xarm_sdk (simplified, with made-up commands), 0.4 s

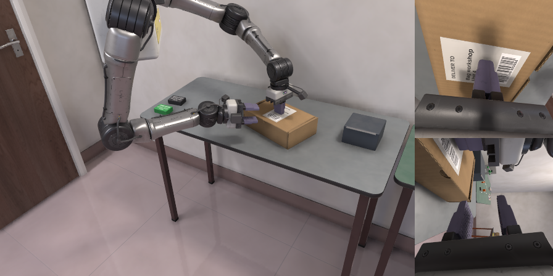R 393 -108 136, 99 3 -12, 12 7 99, 40. L 508 -23 90, 3 2 -100, -85 -52 -4, 0. Camera 197 -1150 753, 1 83 -56, 99 -7 -9
right.set_servo_cartesian([392.9, -107.8, 135.9, 97.2, 3.8, 92.0])
right.set_gripper_position(365)
left.set_servo_cartesian([508.3, -23.2, 89.5, -178.0, 0.1, -58.6])
left.set_gripper_position(0)

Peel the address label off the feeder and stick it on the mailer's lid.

right.set_servo_cartesian([392.9, -107.6, 136.1, 97.1, 3.9, 92.0])
left.set_servo_cartesian([480.8, -40.8, 95.5, -178.0, 0.0, -58.6])
left.set_gripper_position(2)
